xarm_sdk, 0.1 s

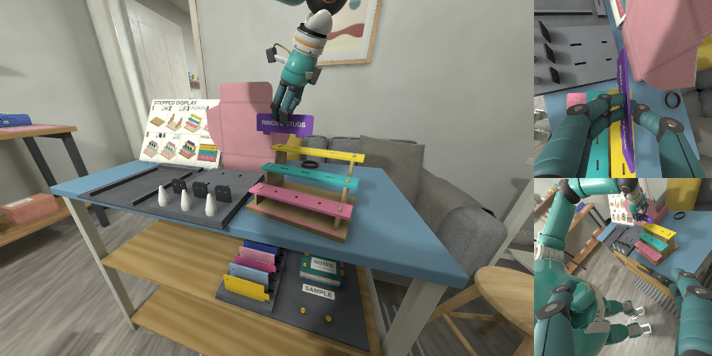R 382 -94 412, -8 83 -55, 88 -21 -43, 126, tips 0 -75 146, 12 74 147, -12 74 147. L 531 378 210, 12 47 -88, 96 18 22, 0, tips 0 12 146, 12 -4 143, -12 -3 143. Base. Head 46 23. Camera 172 66 251, 64 66 -40, 72 -70 0
right.set_servo_cartesian([381.7, -93.6, 412.0, -141.7, -45.4, 47.5])
right.set_gripper_position(850)
right.move_thumb(0.0, -74.9, 145.6)
right.move_index(11.5, 73.6, 146.7)
right.move_middle(-11.5, 73.6, 146.7)
left.set_servo_cartesian([530.7, 377.9, 210.4, 165.7, -25.1, 106.8])
left.set_gripper_position(0)
left.move_thumb(0.0, 12.0, 146.3)
left.move_index(11.5, -3.7, 143.4)
left.move_middle(-11.5, -3.4, 143.2)
base.move(0.0, 0.0, 0.0)
head.move(45.9, 23.4)

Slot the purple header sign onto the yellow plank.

right.set_servo_cartesian([381.8, -94.0, 412.1, -141.7, -45.5, 47.5])
left.set_servo_cartesian([549.1, 333.5, 219.4, 165.7, -25.1, 105.3])
left.move_thumb(0.0, -4.9, 139.1)
left.move_index(11.5, 10.3, 135.5)
left.move_middle(-11.5, 8.8, 136.2)
